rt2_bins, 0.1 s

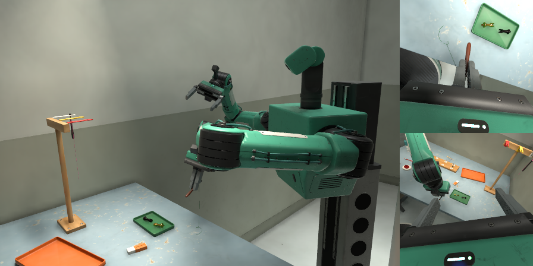R 417 -248 418, 62 68 -40, 79 -49 38, 110. L 484 -25 136, 32 11 -94, 70 -70 15, 6. Base. Camera 608 963 562, -15 -96 -22, -99 16 -3

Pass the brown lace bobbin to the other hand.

0 130 133 120 124 130 136 83 127 123 138 114 133 129 255 128 128 128
